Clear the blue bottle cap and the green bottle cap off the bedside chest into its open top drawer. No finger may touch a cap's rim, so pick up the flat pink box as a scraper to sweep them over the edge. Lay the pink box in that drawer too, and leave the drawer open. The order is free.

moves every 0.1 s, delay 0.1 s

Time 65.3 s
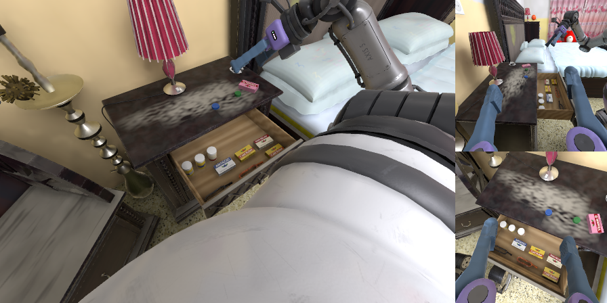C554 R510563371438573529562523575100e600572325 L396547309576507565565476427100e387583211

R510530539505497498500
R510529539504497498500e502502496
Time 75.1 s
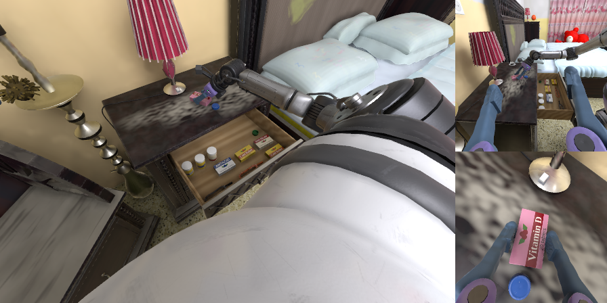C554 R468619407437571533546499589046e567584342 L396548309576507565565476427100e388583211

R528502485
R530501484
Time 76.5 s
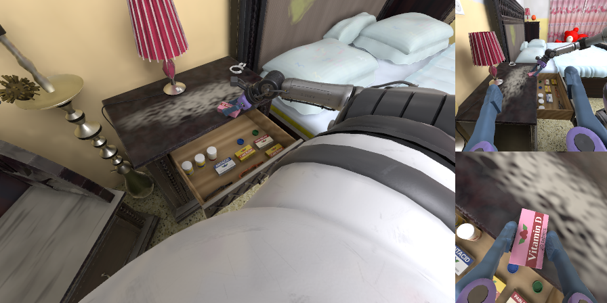C554 R496619393437571533546499589046e597567332 L396547309576507565565476427100e387583211

hold
R501500499
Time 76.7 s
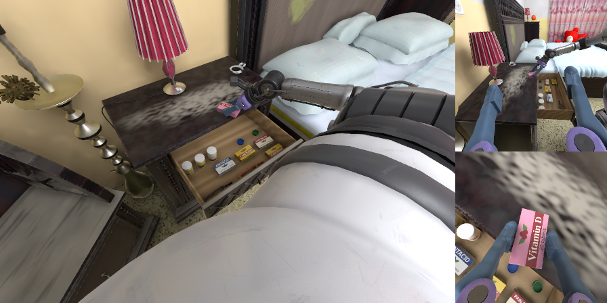C554 R496619393437571533546499589046e597567331 L396547309576507565565476427100e387582211

R503500494
R506500487
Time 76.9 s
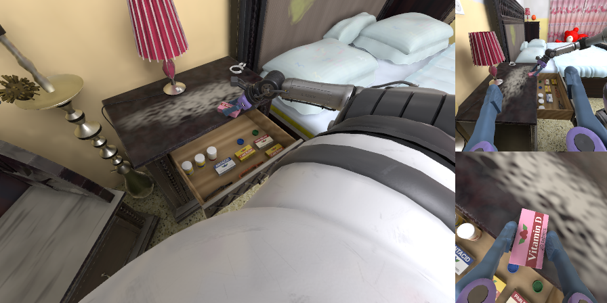C554 R497619392437571533546500589046e598567331 L396547309576507565565476427100e387583211

R511500477500501500500
R515500468
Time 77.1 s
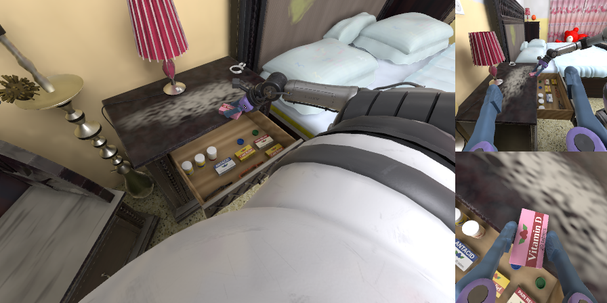C554 R499619387438571533546500589046e601567327 L396547309576507565565476427100e387583211

R518499463500501500500
R518500463500502500500
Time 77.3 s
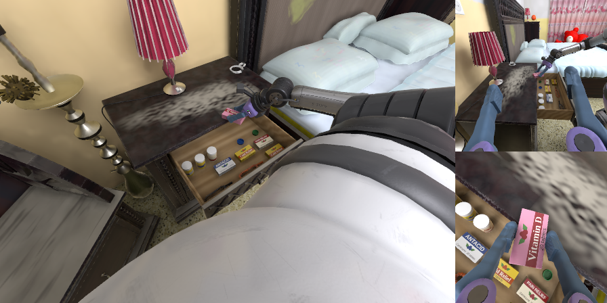C554 R505619376438571534548500588046e606569319 L396547309576507565565476427100e387582211

R512506469
R504515476500501500500
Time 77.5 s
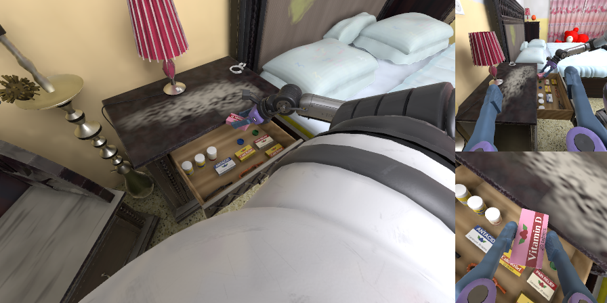C554 R507620371438571535548499588046e609571311 L396547309576507565565477427100e387583211

R494528484500501500500
R487537490500501500500
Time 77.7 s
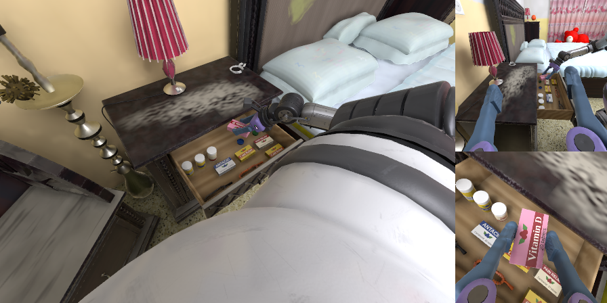C554 R505628367439571535549499587046e608575307 L396547309576507565565476427100e387583211

R483541496500501500500
R481540503
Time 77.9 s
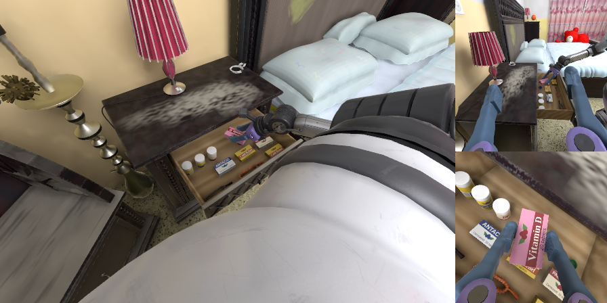C554 R502635367439571536550499587046e604582306 L396547309576507565565476427100e387583211

R480533512500501500500
R482526519
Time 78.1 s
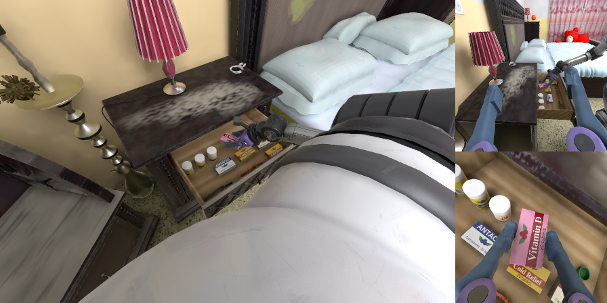C554 R496644370439570537551499586046e598589307 L396547309576507565565476427100e387582211

R484522521
R487521518
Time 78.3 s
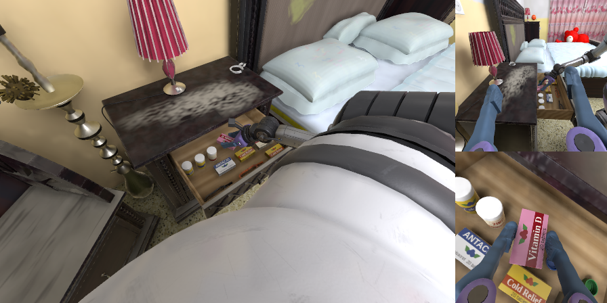C554 R493649375439571536551499586046e593592311 L396547309576507565565476427100e387582211

R493521511e488506510
R498520504e493503504
